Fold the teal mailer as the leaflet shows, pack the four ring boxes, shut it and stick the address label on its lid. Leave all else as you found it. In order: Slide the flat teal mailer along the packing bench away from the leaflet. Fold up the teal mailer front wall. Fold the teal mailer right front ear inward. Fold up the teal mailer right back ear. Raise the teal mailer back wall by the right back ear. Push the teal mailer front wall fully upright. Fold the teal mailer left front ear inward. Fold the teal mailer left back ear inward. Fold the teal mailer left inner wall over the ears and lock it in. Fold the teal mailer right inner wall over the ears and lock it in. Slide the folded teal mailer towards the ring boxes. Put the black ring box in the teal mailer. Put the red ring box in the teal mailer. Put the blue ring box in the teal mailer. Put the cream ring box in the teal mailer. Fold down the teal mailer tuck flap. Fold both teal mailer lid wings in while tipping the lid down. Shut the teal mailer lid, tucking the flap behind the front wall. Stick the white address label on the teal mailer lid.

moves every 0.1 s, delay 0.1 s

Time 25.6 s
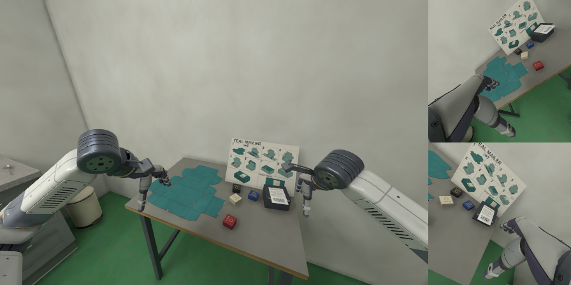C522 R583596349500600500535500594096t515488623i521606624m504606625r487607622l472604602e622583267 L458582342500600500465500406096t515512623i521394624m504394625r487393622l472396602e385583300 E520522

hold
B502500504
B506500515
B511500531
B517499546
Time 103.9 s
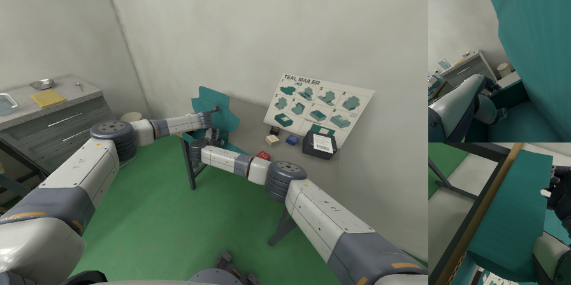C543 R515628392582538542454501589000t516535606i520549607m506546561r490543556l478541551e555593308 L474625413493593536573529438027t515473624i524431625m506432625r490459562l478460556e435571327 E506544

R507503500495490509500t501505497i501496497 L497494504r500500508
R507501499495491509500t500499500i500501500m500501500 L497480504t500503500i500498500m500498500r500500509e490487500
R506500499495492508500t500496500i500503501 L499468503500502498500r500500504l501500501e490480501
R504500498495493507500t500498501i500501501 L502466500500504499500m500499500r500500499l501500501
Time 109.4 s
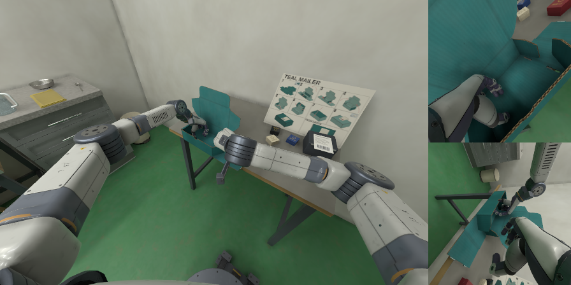C544 R522606355545572552424500565031t517516609i516579611m506543577r490540566l478539560e598587300 L485633404498600497418496443043t514483625i524426625m506424625r490460567l478461559e427572324 E506544

Rt498476512i505523510m500552545
Rt498480505i505512504m499556528 Li501487501m500491503
Ri504503501m502536508
Rt499495500i503502500m502518500 Li501486501m500491503
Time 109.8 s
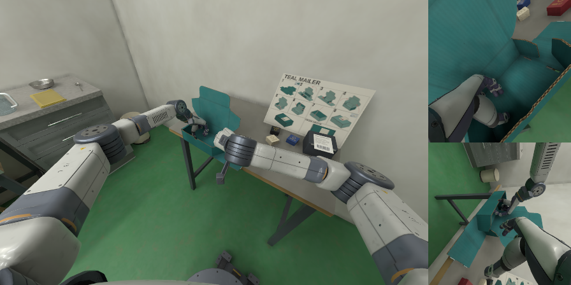C544 R522606355545572552424500565094t516491623i522604625m505595626r490540566l478539560e598587300 L485633404498600497418496443043t514483625i524425625m506424625r490460567l478461559e427572324 E506544

hold
hold
Rm500501500
R502504505498499501500t500504501i500495500m500495500 Li501485501
R505506506492499506500i500495500
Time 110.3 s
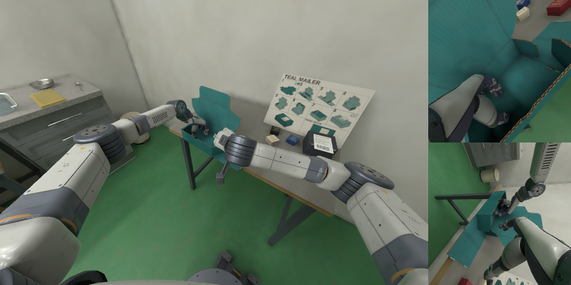C544 R522606355545572553424500565096t515488623i524604625m507606625r490540566l478539560e598587300 L485633404498600497418496443043t514483625i524425625m506424625r490460567l478461559e427572324 E506544

R508508508487499510500t500512501i500490500m500488500
R510509509484499513500t500514501m500488500
R510509510484499513500t500512500i500496498m500488500 Li501485500m500491503
R509510510484499513500t500511500i500493499m500488500 Li501484500
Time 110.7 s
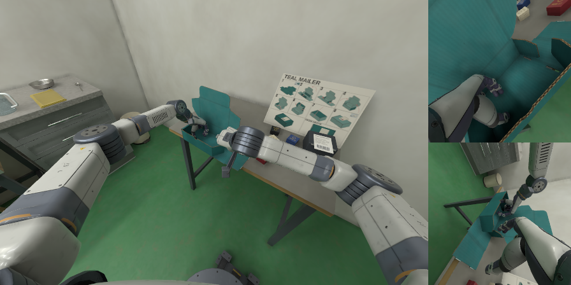C544 R523608355536583543423501564080t515499625i524592627m507595625r490540566l478539560e602587298 L485633404498600497418496443043t514483625i524425625m506423625r490460567l478461559e427572324 E506544

R508514509486499512500t500511500i500489500m500488500
R504523508491499508500t500511500i500488500m500489500
R500530509495500504500t500503500i500490500m500495500
R495532511t500502500i500495500m500497500
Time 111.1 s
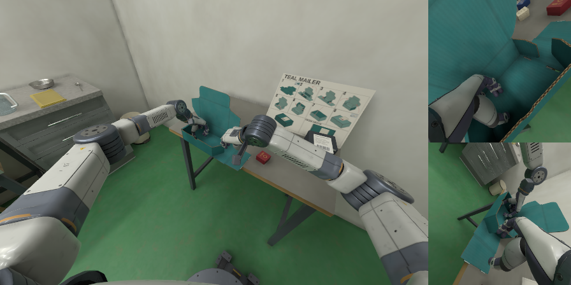C544 R526613357522593528422500563054t515513625i524582626m507580625r490540566l478539560e605589295 L485633404498600497418496443045t514483625i524422625m506424625r490460567l478461559e427572324 E506544

R491527516t500499500i500499500 Li501488501
R488518523t501508499i500497499m500495499r500500499l501501499 Li501489501
R486509528t500500499i500499500m500499500r499500500l501500500 Li501490501
R484503528t500508499i500495499m500496499r500500499l500500499 Li501491500m500491503
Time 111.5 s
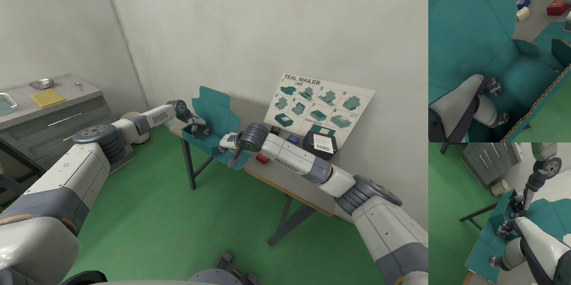C544 R523622361521594526422500563047t515515625i524577625m506577625r490540566l478539560e602594295 L485633404498600497418496443045t514483625i524421626m506424625r490460567l478461559e427572324 E506544

R484502524t500499500i500501500m500502500r500500501l500500501
R485502522 Li501492500
R489501518m500503501 Li501492501
R498500508e499495503 Li501493501
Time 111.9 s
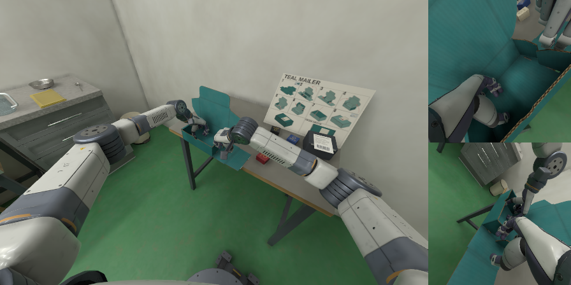C544 R517622369522594526422500563043t515518624i524576625m506576625r490540566l479539560e594593300 L485633404498600497418496443045t514483625i524421625m506424625r490460567l478461559e427572324 E506544

R508498497t500498500i500502500m500501500l500500499 Lm500490503
R516492487 Li501493501
R516485482t500497500i500504500m500503500 Li501494501m500489504
R513478478501500499500
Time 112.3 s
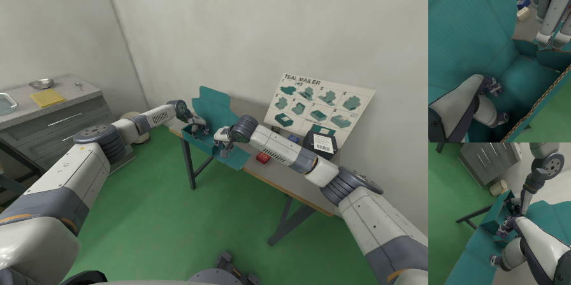C544 R518620368521594527422500563046t515516624i523577625m507577625r490540567l479539560e596591300 L485633404498600497418497443044t514483625i524422626m506425625r490460567l478461559e427572324 E506544

R508480477503500496500t500497500i500503500m500503500 Li501494501m500489503
R506493477508502492500m500502500 Li501494501m500488503
R505509478511503489500t500497500i500502500m500503500 Li501495501
R505519478513503488500m500502500
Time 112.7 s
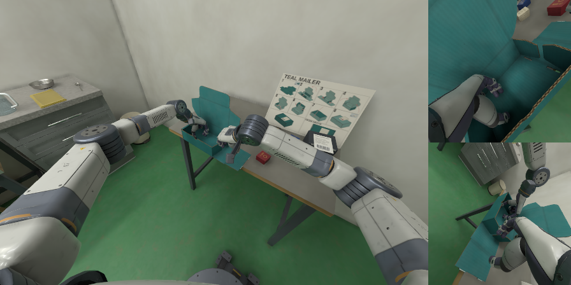C544 R522613359526591532423500563053t515513624i524581625m507581625r490540567l478539559e602589297 L485633404498600497418497443044t514483625i524422626m506425626r490460567l478461559e427572324 E506544

R505520478513503487500t500497500i500503500m500502500 Li500496500
R505521478514503487500 Lm500487503
R505520479514503488500m500502500
R504516484511503490500 Lm500487502
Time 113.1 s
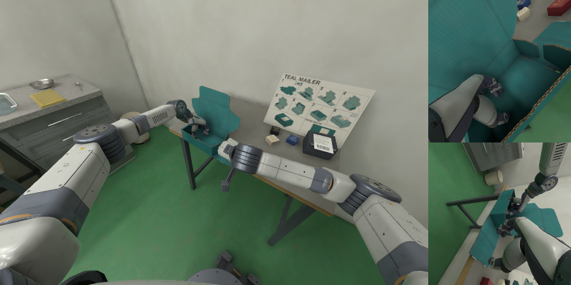C544 R525618349542578546426500567058t515510624i524583625m507583625r490540567l478539559e602594294 L485633404498600497418497443044t514483625i524422626m506425625r490460567l478461559e427572324 E506544

R503512489507502492500 Li501497500m500486502
R501507497503501496500
hold
R501503504500500500500 Li500498501
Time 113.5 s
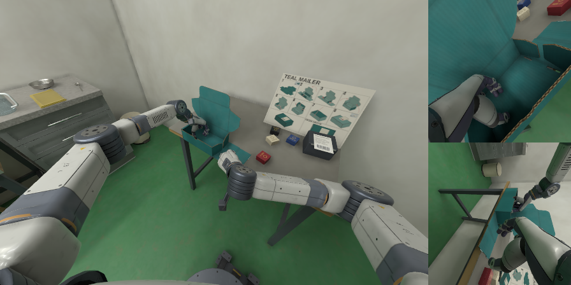C544 R526622343551567554427500569059t515510624i524584625m507584625r490540567l479539559e601597293 L485633404498600497418496443045t514483625i524422625m506424625r490460567l478461559e427572324 E506544

hold
Li500499501m500486503
R500502503
Li500499501
R499505502501501498500
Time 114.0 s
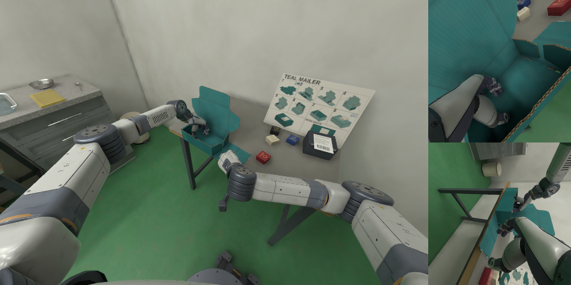C544 R526622343551567554427500569059t515510624i524584625m507584625r490540567l479539559e601597292 L485633404498600497418497443045t514483625i524422625m506423625r490460567l478461559e427572324 E506544

R495513499505502493500e488505504 Li500500501
R491521495510503489500t500499500i500501500e479511505 Lm501488504
R489525492513504486500e473515505
R490526492514504486500e472517503
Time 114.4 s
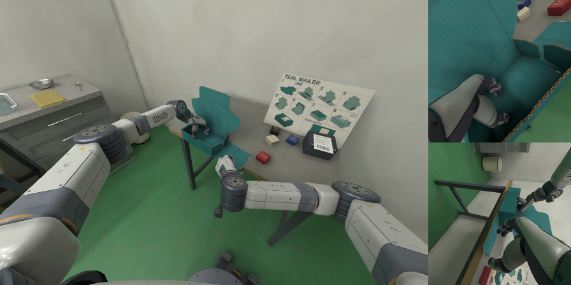C544 R525627341559557558429501571060t515510624i524584625m507584625r490540567l478539559e597599293 L486633404498600497418497443044t514483625i524423626m506423625r490460567l478461559e427572324 E506544

R491527493513504486500e472516502
R493530496511503488500e476515499 Lm501488503
R497534501507502492500e484514496 Li500500501
R503534506504501496500e494510494 L497520498496501503500
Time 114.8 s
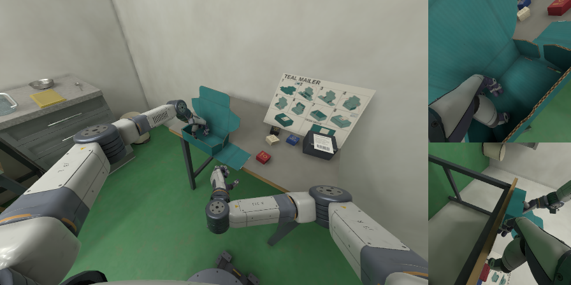C544 R522636338570535563433500574061t515509624i524585625m507584625r490540567l479539559e587606294 L486633404498600497418497443044t514483625i524423626m506423625r490460567l478461559e427572324 E506544

R509525513501500498500 Li499500500
R513514518500500499500
R515506522 Lm501489503
R514503520
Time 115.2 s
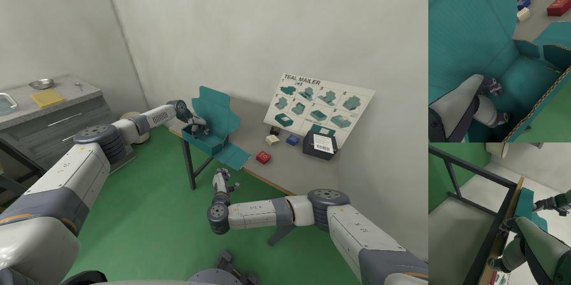C544 R525644342571531563434500575061t515509624i524585625m507584625r490540567l479539559e587608293 L485633404498600497418497443044t514483625i524423626m506423625r490460567l478461559e427573324 E506544

R509501514 Li499501500
R504499507500500500500
R500492504501500499500
R500484503502499498500
